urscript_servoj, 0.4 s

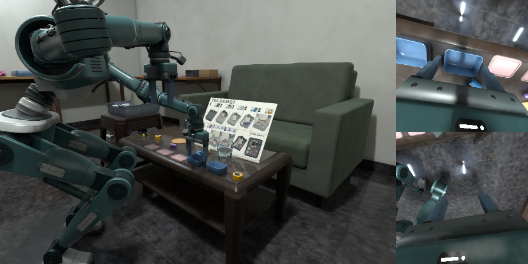R joints 92 63 -82 126 -84 97 24, 359 -239 722, 1 0 -100, 63 -78 0, 70. L joints 56 -10 -70 38 50 -78 80, 516 -47 441, 0 0 -100, -55 83 0, 93. Torso joints 108. Base. Camera 322 -985 817, 20 94 -26, 98 -21 -1
servoj([1.6002, 1.1004, -1.4306, 2.2038, -1.4660, 1.6946, 0.4271]) # right
rq_move(93) # right
servoj([0.9815, -0.1795, -1.2237, 0.6669, 0.8696, -1.3695, 1.3975]) # left
rq_move(40) # left
set_torso([0.108])
set_base([0.000, 0.000, 0.0000])

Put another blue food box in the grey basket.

servoj([0.9744, -0.1911, -1.2242, 0.6323, 0.8644, -1.3459, 1.3829]) # left
set_base([0.000, 0.000, 0.0002])
